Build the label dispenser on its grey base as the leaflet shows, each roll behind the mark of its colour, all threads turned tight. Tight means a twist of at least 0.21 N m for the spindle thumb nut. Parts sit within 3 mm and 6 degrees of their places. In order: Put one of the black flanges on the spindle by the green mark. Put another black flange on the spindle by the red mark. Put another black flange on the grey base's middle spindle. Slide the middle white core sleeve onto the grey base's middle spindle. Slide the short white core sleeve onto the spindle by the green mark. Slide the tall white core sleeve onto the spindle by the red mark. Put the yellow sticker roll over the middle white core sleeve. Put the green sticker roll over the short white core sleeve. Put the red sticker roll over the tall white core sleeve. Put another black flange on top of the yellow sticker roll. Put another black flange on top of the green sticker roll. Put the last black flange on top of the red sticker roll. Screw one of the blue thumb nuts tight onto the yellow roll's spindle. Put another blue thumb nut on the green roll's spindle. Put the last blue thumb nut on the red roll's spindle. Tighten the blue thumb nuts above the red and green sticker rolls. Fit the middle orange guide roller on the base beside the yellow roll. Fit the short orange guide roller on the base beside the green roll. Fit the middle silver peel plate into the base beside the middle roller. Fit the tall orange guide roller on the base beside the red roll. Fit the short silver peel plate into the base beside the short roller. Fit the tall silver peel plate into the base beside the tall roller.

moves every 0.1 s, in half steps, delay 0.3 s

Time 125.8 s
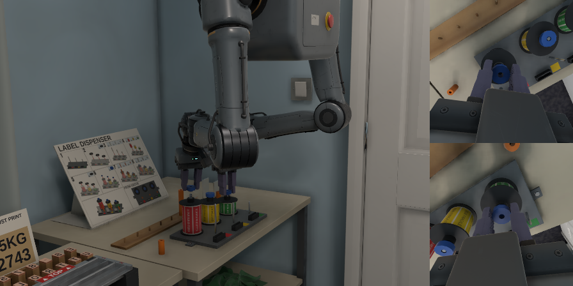C510 R507619676500600499578500562029e587549638 L478603630490594532595500531029e508549525

L500508500
L500516500
L500516500
L500512500
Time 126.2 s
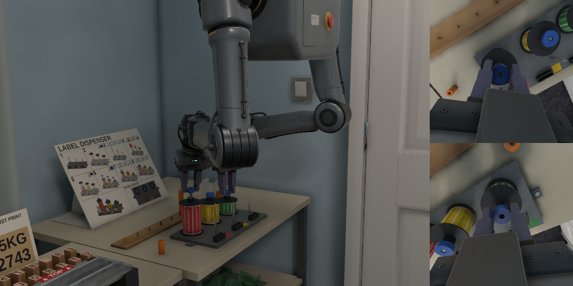C510 R507619676500600499578500562029e587549638 L478603630490594532595500531029e508549525

hold
hold
R500504500502500502510 L500502500500500500510
R500504500502500502507 L500502500500500500507
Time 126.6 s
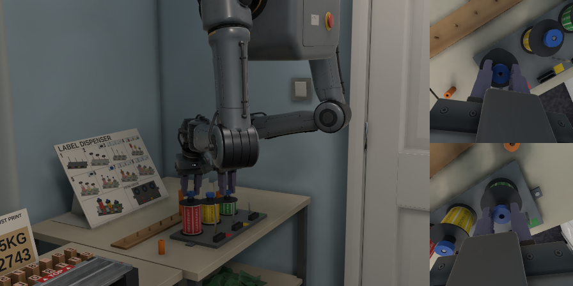C510 R507619676500600499578500562029e587549638 L478606630490594533595500531029e508549525

R500504500500500500500
hold
hold
L500500500
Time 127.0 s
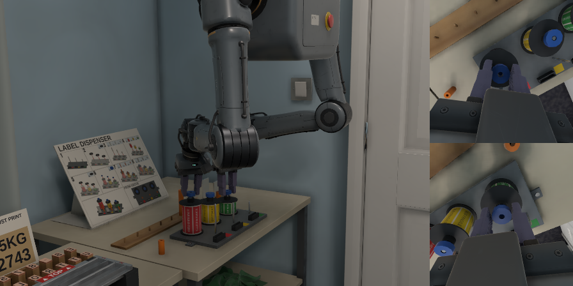C510 R507620675500600500578500562037e588549639 L478606630490594532595500531039e508549525

L500502498494500499500
L501504496481500495500
L502504498474500490500
R498498502 L500502498472500491500
